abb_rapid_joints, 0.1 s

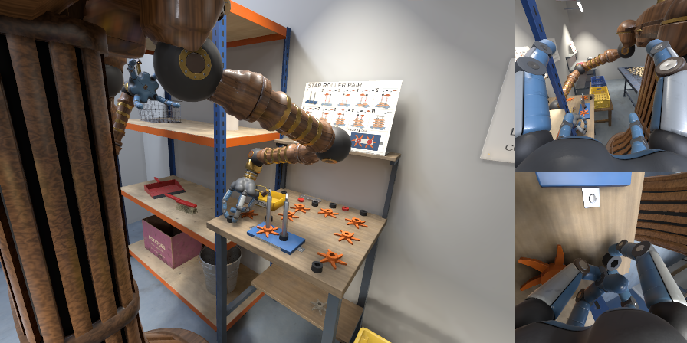R joints 25 69 -109 97 93 -81 -59, 460 11 14, -46 3 -89, -59 74 33, 0, tips 0 22 146, 34 -2 179, -1 33 179, 27 1 108. L joints 89 30 -38 134 151 -97 106, 300 304 549, -6 -100 5, -74 7 67, 195, tips 0 110 179, 110 0 179, 0 -110 179, -110 0 179. Torso joints 400. Base. Camera -200 -653 495, 74 61 -28, 65 -76 4
T_ROB_R: MoveAbsJ [24.8,69.2,-108.5,97.3,93.5,-80.5,-58.8], vmax, fine, tool0;
T_ROB_R: g_MoveTo 0.0;
T_ROB_R: Set_thumb [0.0,22.2,145.7];
T_ROB_R: Set_index [33.8,-1.8,179.2];
T_ROB_R: Set_middle [-1.4,33.3,179.2];
T_ROB_R: Set_ring [27.4,0.8,108.3];
T_ROB_L: MoveAbsJ [89.2,30.3,-38.0,134.0,150.8,-96.8,106.1], vmax, fine, tool0;
T_ROB_L: g_MoveTo 195.4;
T_ROB_L: Set_thumb [0.0,109.7,178.8];
T_ROB_L: Set_index [109.8,0.0,178.8];
T_ROB_L: Set_middle [0.0,-109.7,178.9];
T_ROB_L: Set_ring [-109.8,0.0,178.8];
Set_torso [399.8];
Set_base [0.0,0.0,0.0];

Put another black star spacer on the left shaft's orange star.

T_ROB_R: MoveAbsJ [25.7,71.1,-107.3,99.6,94.8,-83.0,-60.0], vmax, fine, tool0;
T_ROB_R: Set_thumb [0.0,26.0,140.3];
T_ROB_R: Set_index [25.3,5.2,175.5];
T_ROB_R: Set_middle [5.5,24.5,175.4];
T_ROB_R: Set_ring [26.3,0.0,113.2];
Set_base [-0.1,0.1,0.0];
